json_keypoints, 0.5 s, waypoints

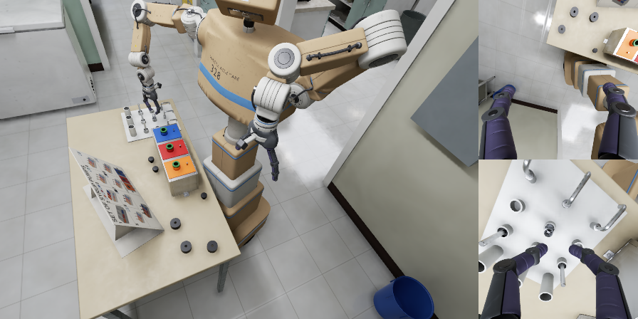R 184 -484 103, 0 0 -100, -21 98 0, 30, tips 0 -24 146, 0 23 147. L 287 331 517, 0 0 -100, 0 -100 0, 126, tips 0 75 146, 0 -74 147. Base. Camera 688 586 1093, -49 -39 -78, -71 70 10
{"right": {"points": [183.5, -484.0, 223.0, 188.9, -508.4, 103.0, 178.2, -459.2, 103.0], "thumb": [0.0, -23.6, 146.3], "index": [0.0, 23.3, 146.9]}, "left": {"points": [286.7, 330.7, 637.4, 286.6, 257.6, 517.4, 286.5, 403.7, 517.3], "thumb": [0.0, 74.5, 146.0], "index": [0.0, -74.1, 146.5]}, "base": [0.0, 0.0, 0.000]}

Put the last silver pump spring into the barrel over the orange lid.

{"right": {"points": [177.3, -504.5, 203.0, 182.1, -529.7, 83.1, 171.3, -480.5, 82.9], "thumb": [0.0, -23.1, 146.2], "index": [0.0, 23.0, 146.9]}, "left": {"points": [286.9, 331.3, 637.1, 286.7, 258.0, 517.3, 286.5, 404.1, 517.0]}, "base": [0.0, -0.2, 0.000]}
